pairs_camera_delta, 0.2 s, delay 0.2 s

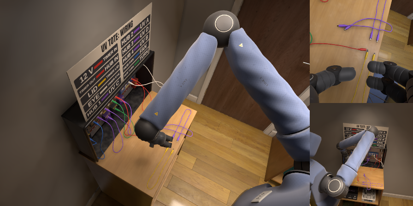R 20 200 1049, 18 33 93, 96 14 -24, 19, tips 0 -21 158, 15 20 160, -15 20 160. Base. Camera 1132, 7 -61 -79

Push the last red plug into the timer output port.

position x=+1 y=+2 z=+9 rotation rx=-0.5 ry=+1.6 rz=+2.0 grip=+1 thumb thumb_x=+0 thumb_y=+0 thumb_z=+0 index index_x=+0 index_y=-1 index_z=+0 middle middle_x=+0 middle_y=+1 middle_z=+0 | base forward=+0 left=+0 turn_left=+0.0
